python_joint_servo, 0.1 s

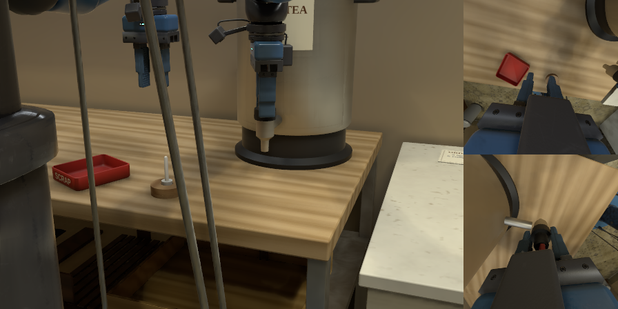R joints -22 35 53 0 -87 88, 592 -5 143, 0 0 -100, -91 -41 0, 39. L joints 0 22 81 0 -103 0, 568 212 185, 0 -1 -100, 0 -100 1, 30. Torso joints 830. Base. Camera -345 -303 357, 89 35 -30, 36 -93 -1
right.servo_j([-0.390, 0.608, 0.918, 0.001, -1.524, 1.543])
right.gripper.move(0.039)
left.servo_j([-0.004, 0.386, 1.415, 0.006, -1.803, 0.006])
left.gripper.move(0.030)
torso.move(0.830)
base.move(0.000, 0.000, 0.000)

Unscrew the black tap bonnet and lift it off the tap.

right.servo_j([-0.390, 0.609, 0.915, 0.002, -1.522, 1.444])
right.gripper.move(0.000)
